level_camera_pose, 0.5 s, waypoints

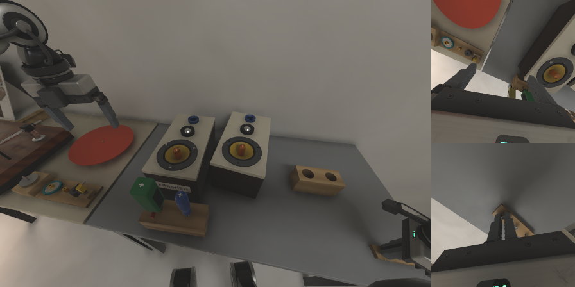R 468 482 68, 0 100 0, 68 0 73, 8. L -336 238 311, 0 100 0, 100 0 9, 110. Base. Head -5 45. Camera 1252, 0 71 71, 100 0 0
R617620267500600500568500573008 L416560328500600500600500509110 B500500500 E500500

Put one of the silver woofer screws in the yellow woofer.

R609610274500600500568499573000
